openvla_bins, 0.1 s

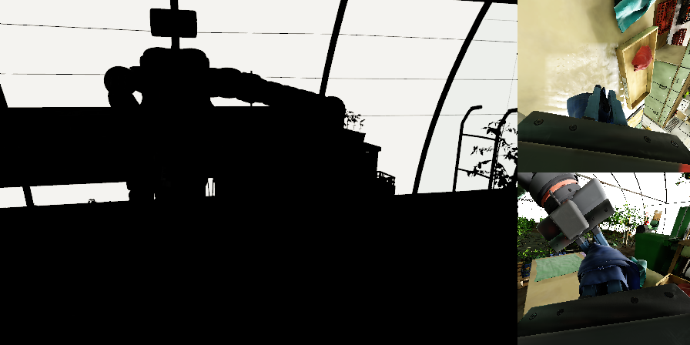R -215 14 1213, 93 9 -36, -35 -6 -93, 11. L -185 26 1194, -21 92 -33, -29 -38 -88, 14. Base. Camera 1282, 1 -97 -23

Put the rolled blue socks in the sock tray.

127 128 128 128 128 128 28 128 128 128 128 128 128 25 128 128 128
